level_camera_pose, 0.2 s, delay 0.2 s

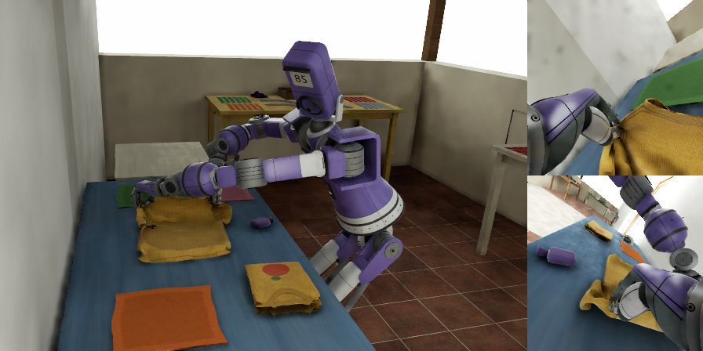R -145 698 1701, 0 98 -17, 2 -17 -98, 0, tips 16 45 122, 19 57 126, 4 54 125, -13 50 122. L -420 693 1626, -38 89 23, 77 45 -45, 0, tips 16 -46 121, 21 -60 125, 4 -57 125, -12 -53 122. Base. Camera 1560, 1 32 95, 100 -5 0
R464675675500598483502483402000t500500500i500500500m500500500r500500500 L395673656462589523577545455000t500500500i500500500m500500500r500500500 B500500500

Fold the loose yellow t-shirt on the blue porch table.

R462681681500598483502483402000t502521490i500482493m501493497 L393680662462590522577544455000t503481491i499517493m500507497
